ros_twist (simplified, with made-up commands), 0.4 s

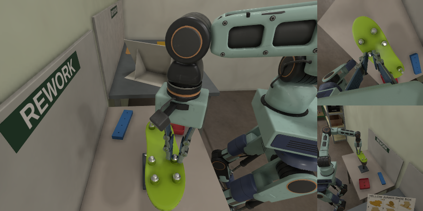R 371 334 233, 0 0 -100, 100 -4 0, 17. Base. Camera 345 608 576, 21 -78 -58, -96 -28 2

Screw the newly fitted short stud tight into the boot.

twist: {linear: {x: 0.000, y: 0.000, z: 0.000}, angular: {x: -0.01, y: 0.01, z: -2.10}}
gripper: {position: 0.009}
cmd_vel: {linear: {x: 0.000, y: 0.000}, angular: {z: 0.000}}
